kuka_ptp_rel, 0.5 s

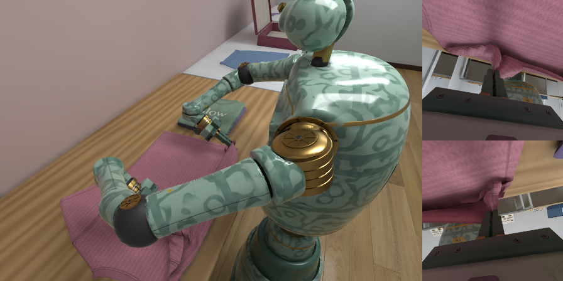R joints 74 34 -99 82 164 -130 97, 321 -198 70, -83 1 -55, -1 -100 0, 4. L joints 79 38 -97 77 162 -134 92, 380 251 90, -74 -3 -67, 5 -100 0, 4. Torso joints 338. Base. Camera 103 625 725, 27 -75 -61, -94 -35 2

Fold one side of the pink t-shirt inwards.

R: PTP_REL {A1 -0.32, A2 -0.94, A3 0.90, A4 -2.50, A5 -2.50, A6 0.04, A7 -1.75}
R: GRIP(0.3)
L: PTP_REL {A1 0.12, A2 -7.22, A3 -0.75, A4 -11.45, A5 -0.23, A6 -5.08, A7 -5.34}
L: GRIP(0.3)
